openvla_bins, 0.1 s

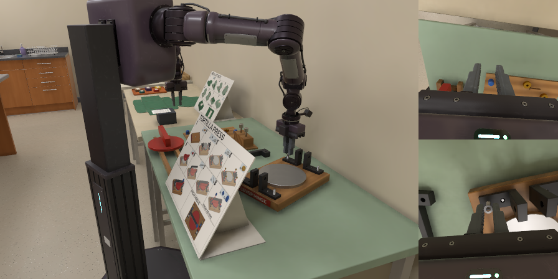R 316 46 1221, 2 93 37, 54 30 -79, 14. L -175 -197 1668, 2 93 37, 94 -14 31, 25. Base. Camera 1396, -2 -93 -37

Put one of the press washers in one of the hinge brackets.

128 130 129 128 128 128 23 128 128 128 128 128 128 57 128 128 128
